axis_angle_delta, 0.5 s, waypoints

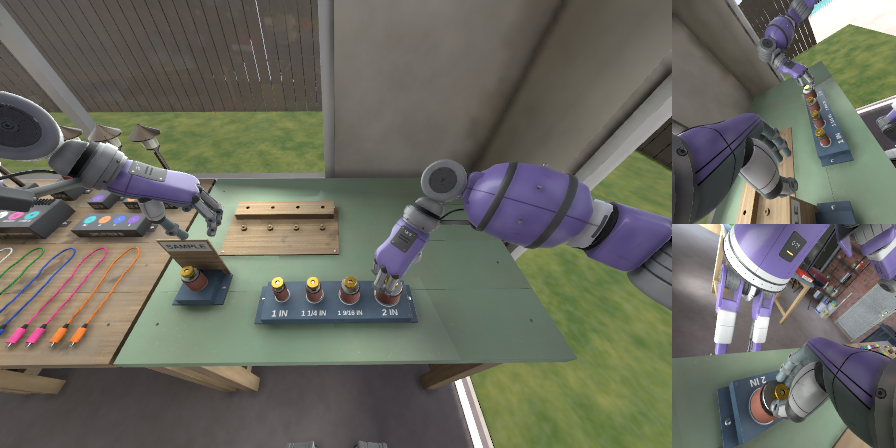R 377 -120 96, 0 0 -100, -69 72 0, 27, tips 15 26 124, 24 68 125, 6 68 125, -10 40 66. L 415 253 218, 0 1 -100, -34 94 1, 31, tips 15 -24 125, 24 -70 125, 6 -70 125, -10 -41 66. Base. Head 0 48. Camera 151 0 528, 67 0 -74, 0 -100 0

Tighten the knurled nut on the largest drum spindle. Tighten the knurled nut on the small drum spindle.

right position: 0.0 0.1 -0.1; rotation: -0.72 -0.05 -0.69 0.2; gripper: 0.3; thumb: 0.2 2.2 -0.6; index: -0.2 -1.1 -0.3; middle: 0.0 -1.1 -0.4; ring: 0.0 0.0 -0.3
left position: 0.0 0.0 0.0; gripper: 3.1; thumb: 0.0 0.0 0.0; index: 0.1 0.1 0.0; middle: 0.0 0.0 0.0; ring: 0.0 0.0 0.0
base: 0.0 0.0 0.0
